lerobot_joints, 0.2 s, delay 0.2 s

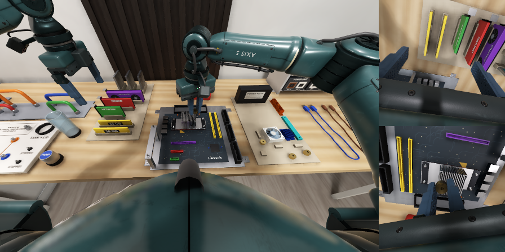R joints 97 18 -90 93 -83 92 -129, 443 -20 116, 0 0 -100, -42 91 0, 19. L joints 107 59 -91 96 101 -103 -50, 460 317 192, 0 0 -100, 100 3 0, 110. Torso joints 283. Base. Head 0 50. Camera 106 0 427, 64 0 -77, 0 -100 0
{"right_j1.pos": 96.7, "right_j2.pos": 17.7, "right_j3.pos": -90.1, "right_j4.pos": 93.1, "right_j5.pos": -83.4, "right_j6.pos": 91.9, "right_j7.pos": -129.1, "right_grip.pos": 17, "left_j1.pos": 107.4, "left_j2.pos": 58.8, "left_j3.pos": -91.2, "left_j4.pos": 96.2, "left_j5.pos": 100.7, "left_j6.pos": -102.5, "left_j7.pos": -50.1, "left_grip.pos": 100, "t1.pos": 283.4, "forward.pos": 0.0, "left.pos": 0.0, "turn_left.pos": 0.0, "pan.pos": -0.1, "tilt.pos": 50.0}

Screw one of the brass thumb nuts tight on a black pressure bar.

{"right_j1.pos": 94.1, "right_j2.pos": 1.8, "right_j3.pos": -91.2, "right_j4.pos": 73.0, "right_j5.pos": -85.8, "right_j6.pos": 90.3, "right_j7.pos": -139.5, "right_grip.pos": 12, "left_j1.pos": 107.4, "left_j2.pos": 58.8, "left_j3.pos": -91.2, "left_j4.pos": 96.2, "left_j5.pos": 100.7, "left_j6.pos": -102.5, "left_j7.pos": -50.0, "left_grip.pos": 100, "t1.pos": 283.4, "forward.pos": -0.2, "left.pos": -0.1, "turn_left.pos": 0.0, "pan.pos": -0.1, "tilt.pos": 49.9}
